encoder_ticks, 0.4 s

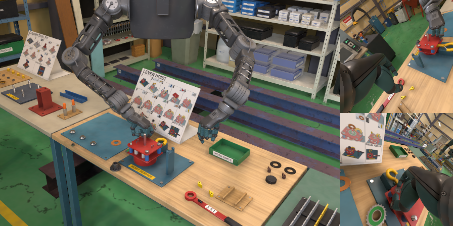R joints 29 40 -62 91 72 -47 -46, 439 -104 84, 0 -1 -100, 19 98 0, 12, tips 17 28 106, 17 67 107, 7 43 73, -10 40 65. L joints 63 25 -68 48 98 -60 -63, 668 165 215, -1 0 -100, -32 95 1, 17, tips 15 -25 125, 15 -70 125, 6 -43 74, -10 -40 66. Torso joints 605. Base. Camera 1833 -68 947, -88 6 -46, 6 100 2
2383,2499,1339,3089,2867,1517,1524,12,17,28,106,17,67,107,7,43,73,-10,40,65,2760,2335,1272,2596,3165,1366,1337,17,15,-25,125,15,-70,125,6,-43,74,-10,-40,66,605,0,0,2048

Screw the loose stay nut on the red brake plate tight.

2450,2445,1316,2984,3019,1367,1203,7,17,33,106,17,67,108,7,43,74,-10,40,65,2760,2336,1272,2597,3165,1366,1337,17,15,-25,125,15,-69,125,6,-44,74,-10,-40,66,605,0,0,2048
